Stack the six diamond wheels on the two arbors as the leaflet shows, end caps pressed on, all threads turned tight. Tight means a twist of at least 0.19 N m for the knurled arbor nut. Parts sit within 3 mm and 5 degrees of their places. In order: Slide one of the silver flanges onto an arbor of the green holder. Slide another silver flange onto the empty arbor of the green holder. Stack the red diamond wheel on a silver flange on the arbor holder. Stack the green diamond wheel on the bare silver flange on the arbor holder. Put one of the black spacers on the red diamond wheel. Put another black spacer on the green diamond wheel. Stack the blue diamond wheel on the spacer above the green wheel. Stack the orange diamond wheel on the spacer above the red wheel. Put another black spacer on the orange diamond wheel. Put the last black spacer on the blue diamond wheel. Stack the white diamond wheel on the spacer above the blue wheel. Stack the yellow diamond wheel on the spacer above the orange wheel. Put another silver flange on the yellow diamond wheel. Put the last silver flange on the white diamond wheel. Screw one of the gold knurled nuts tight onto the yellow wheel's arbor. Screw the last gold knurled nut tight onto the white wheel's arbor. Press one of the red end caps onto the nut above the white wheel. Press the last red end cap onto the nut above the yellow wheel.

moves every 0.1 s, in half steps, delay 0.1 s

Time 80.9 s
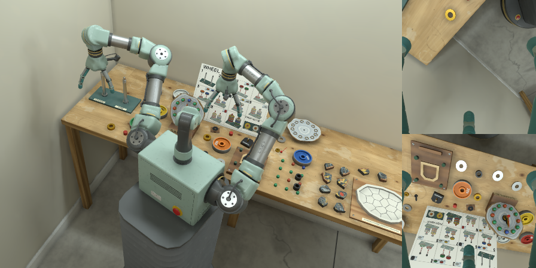C544 R548750555500600500419500558142t500418647i571541647m429541647e594707504 L410759588500600500581500442142t500582647i571459647m429459647e477717585

R501498496 L501496496
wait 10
L498498494498496501500
L495496489497492503500
L491494482495486505500
L489492474492480508500
L485490467489474511500
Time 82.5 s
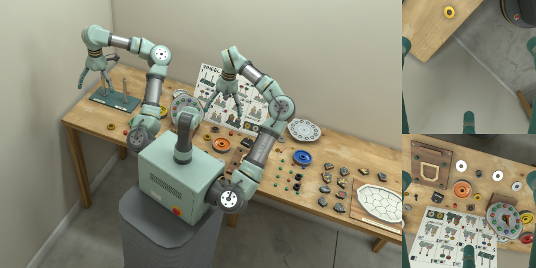C544 R548750555500600500419500558142t500418647i571541647m429541647e594707504 L409759587499600498583500445142t500582647i571459647m429459647e476718586

L483488459487466514500e492538523
L481484451484460517500e486546526
L481480445482452519500e485552529
L484472442482446524500e483558529
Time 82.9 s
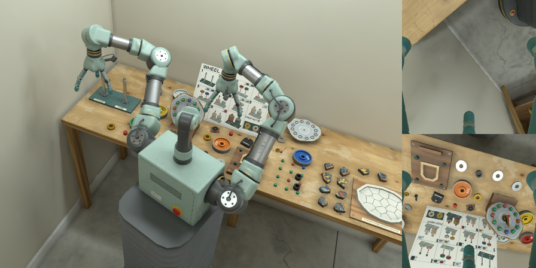C544 R548750555500600500419500558142t500418647i571541647m429541647e594707504 L406757581493599491592503460142t500582647i571459647m429459647e475723589

L487466437481440530500
L493460436480434534500
L501454434480430541500e475574530
L509448435480424547500e469580529
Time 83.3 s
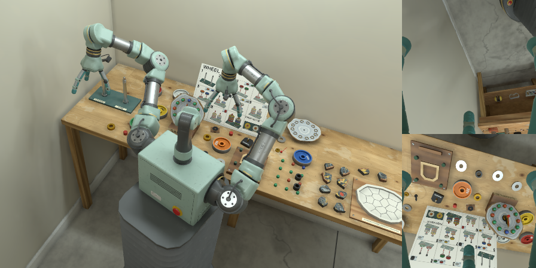C544 R548750555500600500419500558142t500418647i571541647m429541647e594708504 L403753571483596476598515490142t500582647i571459647m429459647e472732593

L519442439482420555500e466588528
L530436444484418562500e465590524
L543434451486416572500e460590519
L557434458489416580500e452596515
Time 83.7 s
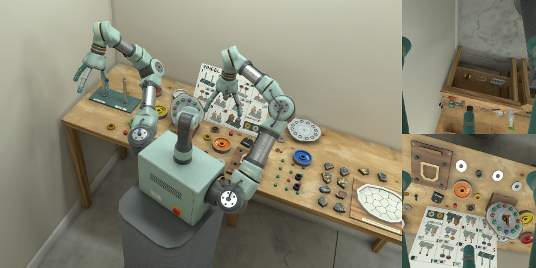C544 R548750555500600500419500558142t500418647i571541647m429541647e594707504 L405744561472585456585543529142t500582647i571459647m429459647e466745598

L570436468491416589500
L583442479494418599500
L595452493496420609500
L606464502499426616500e438594492
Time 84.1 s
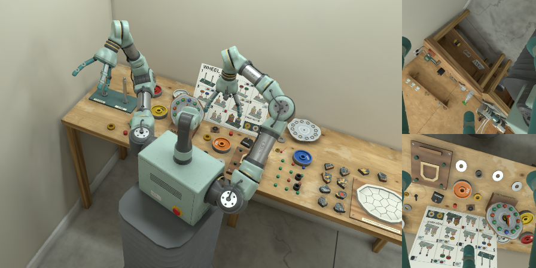C544 R548750555500600500419500558142t500418647i571541647m429541647e594708504 L415733555460565435534576555142t500582647i571459647m429459647e458760600

L617478510502432620500e436588486
L627492511503440617500e439574483
L636510504505448611500e452554484
L644528496511454601500e463538487
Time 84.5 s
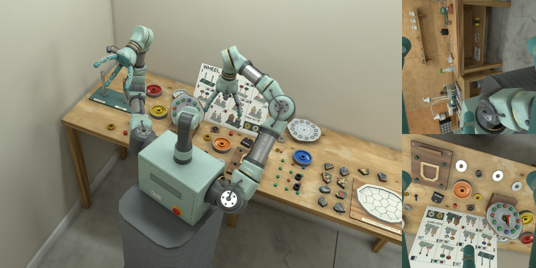C544 R548750555500600500419500558142t500418647i571541647m429541647e594707504 L433727556456536418459573554142t500582647i571459647m429459647e447774598

L648544489515458587500e477520492
L647560483518462568500e486508495
L642572480519466538500e491494498
L629574479520472499500e496480501
